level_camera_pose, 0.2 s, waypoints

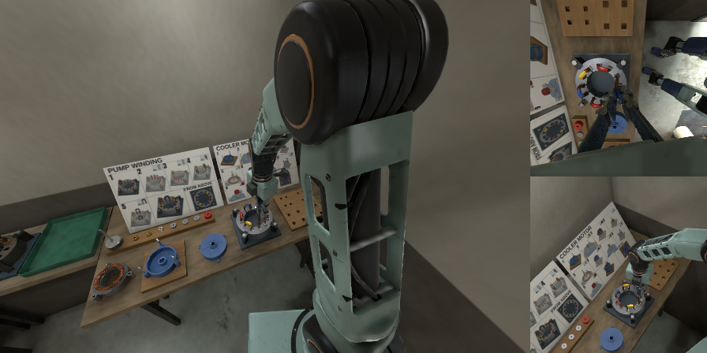R -12 547 412, -1 100 0, 61 1 -79, 11. Base. Camera 695, 0 67 74, 100 0 0
R497637353499600500561501421011 B500500500

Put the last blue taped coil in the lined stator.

R497638353499600500561501421007
